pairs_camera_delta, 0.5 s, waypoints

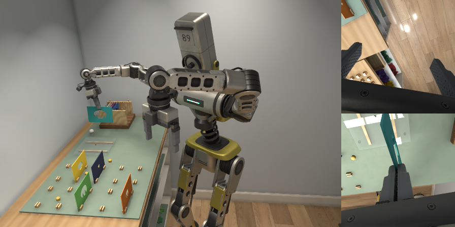R -425 -38 1599, 26 90 36, 7 -39 92, 2. L -28 89 849, 4 91 41, 72 26 -65, 110. Base. Camera 860, -4 -91 -41

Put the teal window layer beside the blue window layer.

R: position x=+25 y=-63 z=+100 rotation rx=-0.9 ry=-30.3 rz=-12.6 grip=-1 | L: position x=+0 y=+0 z=+0 | base forward=+0 left=+0 turn_left=+0.0
